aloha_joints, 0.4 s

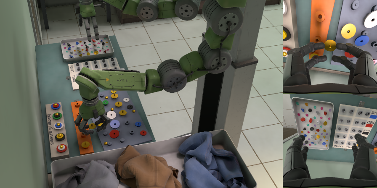R joints 35 -28 95 48 115 154 -10, 394 -418 164, 0 0 -100, 0 100 0, 126, tips 18 -74 147, 18 74 147, -18 74 147, -18 -74 147. L joints -11 3 51 49 46 -129 61, 545 110 44, 0 0 -100, -100 -7 0, 24, tips 18 21 130, 18 -20 131, -18 -14 129, -18 14 129. Torso joints 716. Base. Camera 803 1208 1174, -30 -70 -65, -92 38 0
[-0.184, 0.047, 0.898, 0.847, 0.807, -2.244, 1.059, 0.19, 0.018, 0.021, 0.130, 0.018, -0.020, 0.131, -0.018, -0.014, 0.129, -0.018, 0.014, 0.129, 0.614, -0.484, 1.650, 0.840, 2.010, 2.682, -0.176, 1.00, 0.018, -0.074, 0.147, 0.018, 0.074, 0.147, -0.018, 0.074, 0.147, -0.018, -0.074, 0.147, 0.716, 0.000, 0.000, 0.000]

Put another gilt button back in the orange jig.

[-0.169, 0.165, 0.802, 0.789, 0.763, -2.153, 0.990, 0.08, 0.018, 0.018, 0.129, 0.018, -0.015, 0.129, -0.018, -0.014, 0.129, -0.018, 0.013, 0.129, 0.614, -0.482, 1.649, 0.840, 2.009, 2.681, -0.175, 1.00, 0.018, -0.074, 0.147, 0.018, 0.074, 0.147, -0.018, 0.074, 0.147, -0.018, -0.074, 0.147, 0.716, 0.000, 0.000, 0.000]
